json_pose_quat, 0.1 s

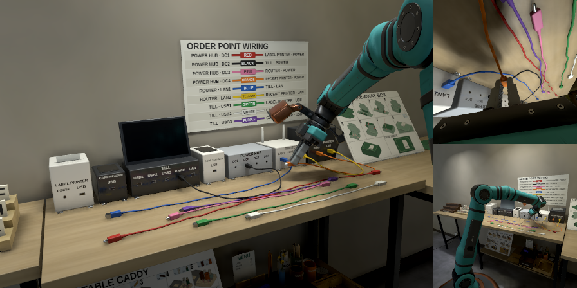R 786 -155 69, 14 55 -82, -97 25 0, 12. Camera -97 413 330, 93 -32 -19, -34 -94 -5
{"arm": {"position": [0.786, -0.155, 0.069], "rotation": [0.235, -0.584, 0.755, 0.184], "gripper": 0.012}}

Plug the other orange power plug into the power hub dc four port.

{"arm": {"position": [0.794, -0.152, 0.079], "rotation": [0.257, -0.501, 0.811, 0.160], "gripper": 0.000}}
